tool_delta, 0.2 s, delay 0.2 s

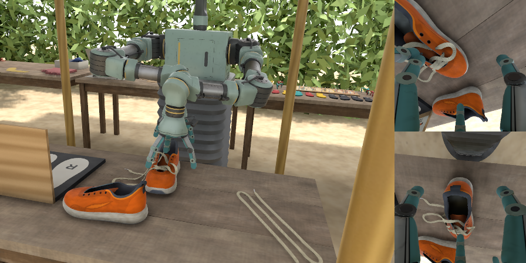R -77 420 1134, -9 100 0, 79 7 -61, 142, tips 0 -82 146, 71 41 146, -69 40 147. L -71 420 960, -9 100 0, 95 8 -29, 142, tips 0 82 147, 69 -40 147, -71 -41 147. Base. Camera 535, 1 32 95, 100 -5 0

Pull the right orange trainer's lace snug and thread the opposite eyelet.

R499502491500499501500t500500500i500500500m485506492 L503501492500501501500t500500500i515496493m500500500 B500500500
